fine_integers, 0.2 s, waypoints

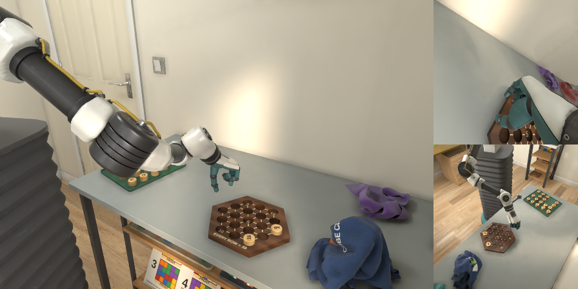R 326 -577 849, 0 0 -100, 74 -68 0, 28, tips 15 17 124, 16 77 126, 6 43 74, -10 40 66, -22 39 59. Base. Camera -492 -715 1359, 90 18 -40, 19 -98 -1
32635,-57659,84889,28745,12615,3,2839,1516,1653,12445,1551,7665,12568,580,4318,7417,-1009,3965,6569,-2164,3930,5931,0,0,0

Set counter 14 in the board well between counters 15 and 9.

38318,-48340,84923,24893,19112,-36,2841,1523,1661,12447,1546,7633,12567,580,4324,7433,-1013,3995,6500,-2133,3913,5970,35,76,7
